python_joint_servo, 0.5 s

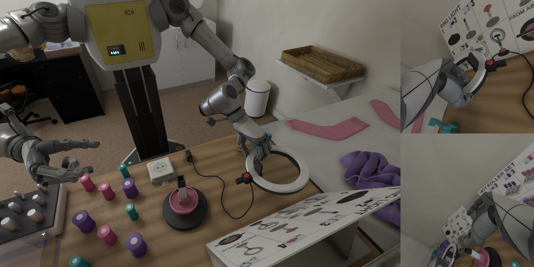R joints 59 71 -72 96 -122 -14 -67, 679 -151 1092, 15 98 -9, 99 -15 0, 40, tips 12 12 134, 16 90 136, 7 47 80, -11 43 71. L joints 31 43 -44 107 7 -90 79, 665 302 877, 11 10 -99, -87 -48 -14, 20, tips 16 -33 133, 24 -69 136, 7 -69 136, -10 -73 131. Torso joints 748. Base. Camera 1039 -23 1405, -70 26 -66, 37 93 -3
right.servo_j([1.036, 1.232, -1.253, 1.677, -2.126, -0.237, -1.176])
right.gripper.move(0.040)
right.move_thumb(0.012, 0.012, 0.134)
right.move_index(0.016, 0.090, 0.136)
right.move_middle(0.007, 0.047, 0.080)
right.move_ring(-0.011, 0.043, 0.071)
left.servo_j([0.546, 0.744, -0.772, 1.871, 0.127, -1.572, 1.380])
left.gripper.move(0.020)
left.move_thumb(0.016, -0.033, 0.133)
left.move_index(0.024, -0.069, 0.136)
left.move_middle(0.007, -0.069, 0.136)
left.move_ring(-0.010, -0.073, 0.131)
torso.move(0.748)
base.move(0.000, 0.000, 0.000)

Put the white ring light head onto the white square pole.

right.servo_j([1.035, 1.233, -1.252, 1.677, -2.126, -0.237, -1.176])
right.move_thumb(0.013, 0.013, 0.134)
right.move_index(0.016, 0.089, 0.136)
right.move_ring(-0.011, 0.044, 0.071)
left.servo_j([0.562, 0.789, -0.868, 1.930, -0.103, -1.452, 1.317])
left.gripper.move(0.004)
left.move_thumb(0.019, -0.067, 0.118)
left.move_index(0.022, -0.046, 0.127)
left.move_middle(0.006, -0.055, 0.130)
left.move_ring(-0.011, -0.069, 0.130)
